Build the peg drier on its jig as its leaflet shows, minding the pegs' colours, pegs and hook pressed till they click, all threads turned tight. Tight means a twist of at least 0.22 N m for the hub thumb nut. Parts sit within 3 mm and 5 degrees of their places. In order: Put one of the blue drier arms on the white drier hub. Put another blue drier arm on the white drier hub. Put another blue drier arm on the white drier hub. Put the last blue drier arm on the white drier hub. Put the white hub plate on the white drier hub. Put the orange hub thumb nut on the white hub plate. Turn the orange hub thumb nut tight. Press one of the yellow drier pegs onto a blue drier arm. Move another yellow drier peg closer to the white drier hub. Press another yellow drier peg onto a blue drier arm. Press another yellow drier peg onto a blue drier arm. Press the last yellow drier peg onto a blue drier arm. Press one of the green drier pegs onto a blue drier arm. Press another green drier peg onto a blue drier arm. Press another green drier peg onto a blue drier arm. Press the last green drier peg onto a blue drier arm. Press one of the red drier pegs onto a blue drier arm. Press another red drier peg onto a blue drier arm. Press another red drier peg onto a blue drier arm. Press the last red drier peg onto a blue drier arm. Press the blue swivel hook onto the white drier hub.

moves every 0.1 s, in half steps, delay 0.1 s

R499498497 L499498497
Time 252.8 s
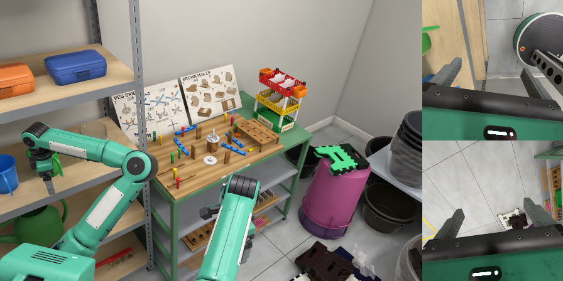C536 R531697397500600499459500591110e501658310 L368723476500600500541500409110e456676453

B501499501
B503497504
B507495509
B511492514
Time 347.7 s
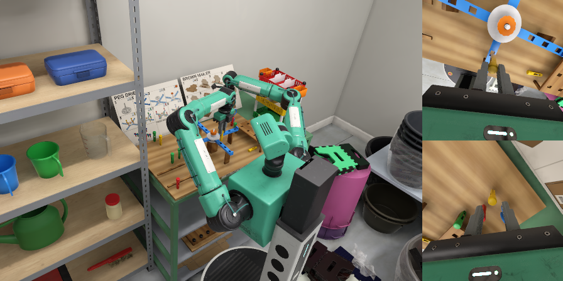C536 R544763688501600500494500600034e626711643 L534744601499600500569500572017e486676521

hold
hold
L500504496500496500500
L498508493500494500500
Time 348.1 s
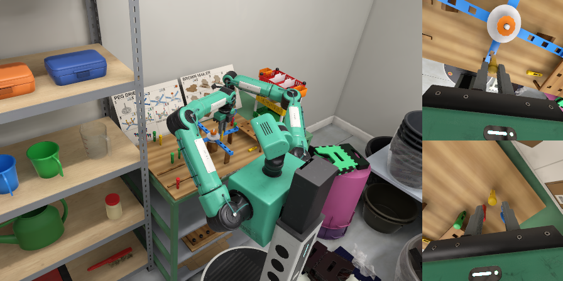C536 R544763688501600500495500600034e626711643 L534744601499600500569500572017e486676521

L498514495
L499516497500498500500
L499518497
L501518498
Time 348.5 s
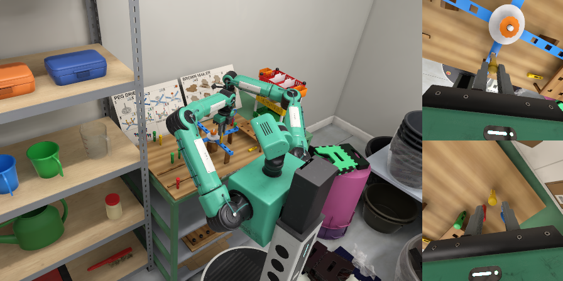C536 R544763688501600500495500600034e626711643 L533748601499600500567501574017e485677522

L501510496
hold
hold
L499498497
hold
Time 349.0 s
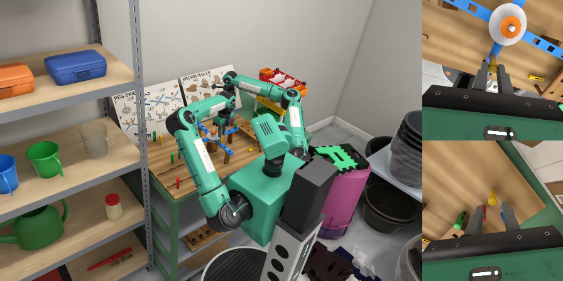C536 R544763688501600500495500600034e626711643 L534750601499600500567500574017e485678522

hold
hold
L499498497
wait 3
L499520497
L499542497e498516512
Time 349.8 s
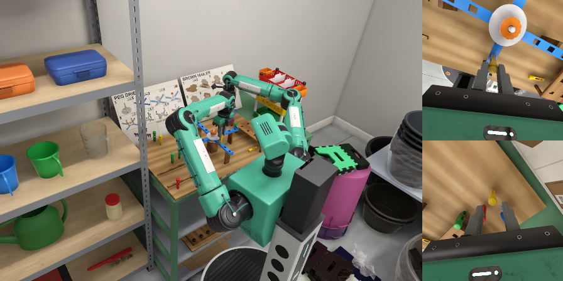C536 R544763688501600500495500600034e626711643 L533750601499600500567500574017e485678522

L501550498e499516513
L501542498e498516512
L499536497e496516511
L499528497
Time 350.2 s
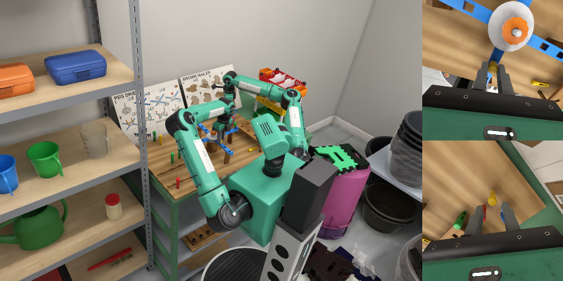C536 R544763688501600500495500600034e626711643 L533759601499600500567500574017e485681524

L499516497
hold
hold
L499508497
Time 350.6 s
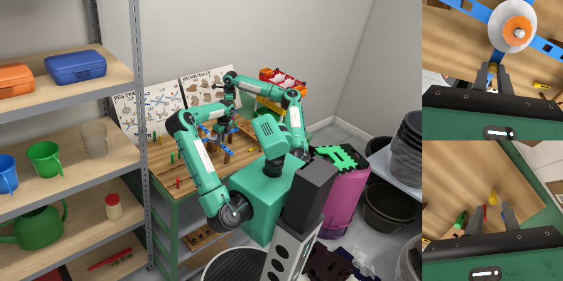C536 R544763688501600500495500600034e626711643 L534761601499600501567500574017e484682525

L499500497500500500511
L499498497
L499496497
hold
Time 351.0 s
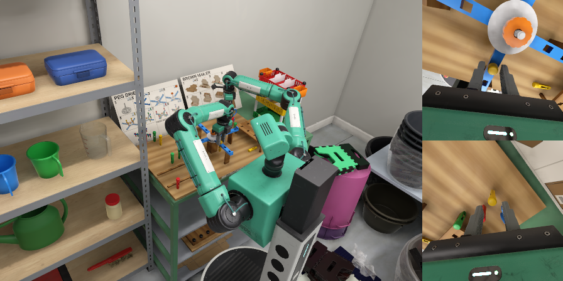C536 R544763688501600500495500600034e626712643 L533762601499600500567500574028e484682524

L501492496500500500506
L503478499501498498500
L506464500501492496500
L516468502505482493500
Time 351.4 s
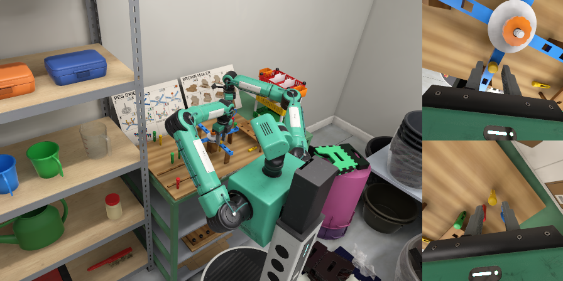C536 R544763688501600500495500600034e626711643 L534760601500600500567500575034e484681524

L530480505509470488500
L546496509509454482500e513488499
L554510515511444476500e518490503
L560524517511440472500e514496508
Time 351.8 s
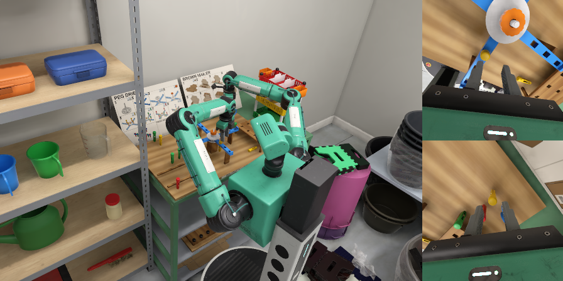C536 R544763688501600500495500600034e626711643 L541756604509599508542489590034e487677523

L561534515508438469500e515502512
L560538517506440468500
L560540517505440465500
L561540515502442462500
